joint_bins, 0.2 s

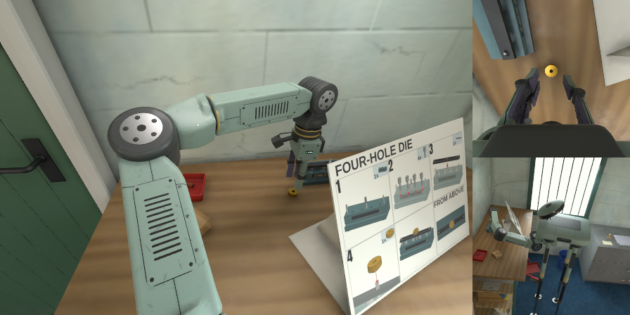R joints -32 114 85 97 66 91 -158, 696 -172 950, 0 0 -100, -100 -3 0, 44. Torso joints 607. Base. Camera 244 1 1352, 81 1 -59, 1 -100 0

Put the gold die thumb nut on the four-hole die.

128 126 129 130 130 126 129 87 128 128 128 128
